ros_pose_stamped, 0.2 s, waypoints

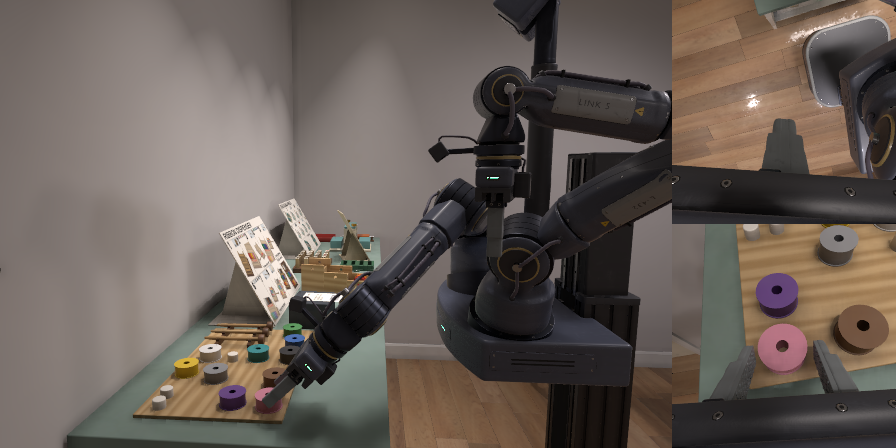R 507 286 41, 70 -6 -71, -9 -100 0, 56. L 152 364 322, 0 0 -100, -34 -94 0, 0. Base. Camera 325 1040 444, 9 -99 -13, -100 -9 0
right_pose: {position: {x: 0.5065, y: 0.2863, z: 0.0409}, orientation: {x: 0.924, y: -0.040, z: 0.381, w: 0.018}}
right_gripper: {position: 0.0562}
left_pose: {position: {x: 0.1516, y: 0.3640, z: 0.3222}, orientation: {x: 0.985, y: -0.175, z: -0.001, w: 0.001}}
left_gripper: {position: 0.0000}
base: {forward: 0.0000, left: 0.0000, turn_left: 0.000}

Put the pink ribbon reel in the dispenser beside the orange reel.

right_pose: {position: {x: 0.5113, y: 0.2868, z: 0.0287}, orientation: {x: 0.923, y: -0.043, z: 0.382, w: 0.017}}
left_pose: {position: {x: 0.1517, y: 0.3643, z: 0.3221}, orientation: {x: 0.985, y: -0.175, z: -0.001, w: 0.001}}
left_gripper: {position: 0.0004}
base: {forward: 0.0004, left: -0.0002, turn_left: 0.000}
